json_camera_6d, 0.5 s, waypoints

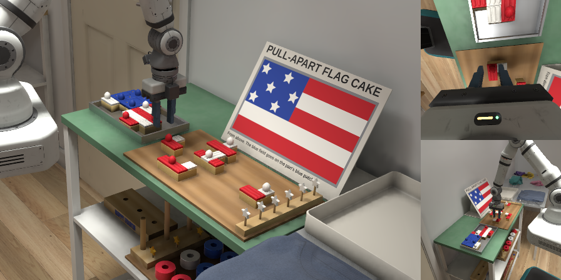R -124 -52 1686, -5 89 45, 78 -25 58, 34. Base. Camera 803, 5 -89 -45
{"arm": {"position": [-0.124, -0.052, 1.686], "rotation": [-0.628, -0.380, 0.679, 0.776, -0.247, 0.580], "gripper": 0.034}, "base": [0.000, 0.000, 0.000]}

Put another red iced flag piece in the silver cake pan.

{"arm": {"position": [-0.109, -0.035, 1.676], "rotation": [-0.631, -0.376, 0.678, 0.774, -0.250, 0.582], "gripper": 0.034}, "base": [0.000, 0.000, 0.000]}
